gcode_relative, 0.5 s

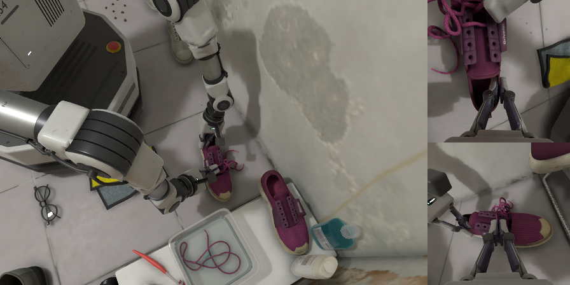R 604 -87 103, 41 71 -57, 66 -66 -35, 2. L 539 6 65, -10 -36 -93, -86 -44 26, 4. Camera 648 -360 947, -8 40 -91, 95 32 5

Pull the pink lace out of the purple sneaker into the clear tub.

T1 G91 G1 X1.2 Y-1.8 Z5.0 A0.0 B0.0 C0.0 S0.0
T2 G91 G1 X0.0 Y0.0 Z0.0 A0.0 B0.0 C0.0 S0.4
